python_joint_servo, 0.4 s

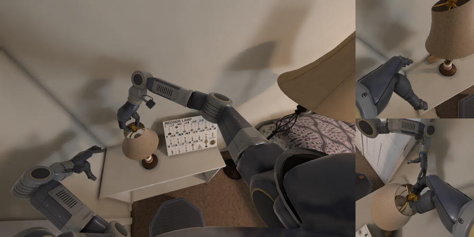R joints -1 77 -71 55 100 -80 -62, 485 119 466, 0 -1 -100, -40 92 -1, 19, tips 14 29 124, 24 64 125, 6 63 125, -10 40 62, -21 40 56. L joints 19 4 23 111 32 -94 -35, 394 316 343, -2 -21 -98, -100 9 0, 96, tips 15 22 117, 21 -115 120, 4 -117 119, -12 -117 115, -28 -113 96. Torso joints 820. Base. Camera 109 -15 937, 62 -15 -77, -23 -97 0
right.servo_j([-0.018, 1.350, -1.236, 0.952, 1.753, -1.394, -1.084])
right.gripper.move(0.019)
right.move_thumb(0.014, 0.029, 0.124)
right.move_index(0.024, 0.064, 0.125)
right.move_middle(0.006, 0.063, 0.125)
right.move_ring(-0.010, 0.040, 0.062)
right.move_little(-0.021, 0.040, 0.056)
left.servo_j([0.331, 0.078, 0.397, 1.929, 0.563, -1.636, -0.606])
left.gripper.move(0.096)
left.move_thumb(0.015, 0.022, 0.117)
left.move_index(0.021, -0.115, 0.120)
left.move_middle(0.004, -0.117, 0.119)
left.move_ring(-0.012, -0.117, 0.115)
left.move_little(-0.028, -0.113, 0.096)
torso.move(0.820)
base.move(0.000, 0.000, 0.000)

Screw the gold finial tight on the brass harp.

right.servo_j([0.150, 1.332, -1.369, 1.370, 1.350, -1.075, -0.098])
right.gripper.move(0.004)
right.move_thumb(0.016, 0.040, 0.121)
right.move_index(0.023, 0.059, 0.123)
right.move_middle(0.006, 0.058, 0.123)
right.move_ring(-0.010, 0.040, 0.059)
right.move_little(-0.021, 0.040, 0.053)
left.servo_j([0.331, 0.077, 0.397, 1.926, 0.563, -1.634, -0.608])
left.move_index(0.021, -0.118, 0.117)
left.move_ring(-0.012, -0.116, 0.115)
left.move_little(-0.028, -0.113, 0.095)
